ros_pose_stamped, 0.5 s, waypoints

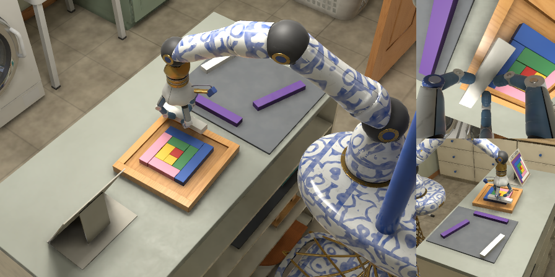R 563 177 78, 0 -3 -100, -3 100 -3, 32, tips 0 -28 134, 19 12 132, -18 12 133. Base. Camera -225 1037 1315, 41 -51 -75, -79 -62 -1
pose: {position: {x: 0.5634, y: 0.1768, z: 0.0780}, orientation: {x: -0.016, y: 1.000, z: -0.015, w: 0.002}}
gripper: {position: 0.0321}
thumb: {thumb_x: 0.0000, thumb_y: -0.0281, thumb_z: 0.1339}
index: {index_x: 0.0187, index_y: 0.0121, index_z: 0.1324}
middle: {middle_x: -0.0182, middle_y: 0.0120, middle_z: 0.1327}
base: {forward: 0.0000, left: 0.0000, turn_left: 0.000}

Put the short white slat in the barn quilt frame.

pose: {position: {x: 0.5207, y: 0.3116, z: 0.0818}, orientation: {x: -0.036, y: 0.999, z: -0.019, w: 0.000}}
gripper: {position: 0.0172}
thumb: {thumb_x: 0.0000, thumb_y: -0.0237, thumb_z: 0.1318}
index: {index_x: 0.0168, index_y: 0.0101, index_z: 0.1314}
middle: {middle_x: -0.0166, middle_y: 0.0092, middle_z: 0.1313}
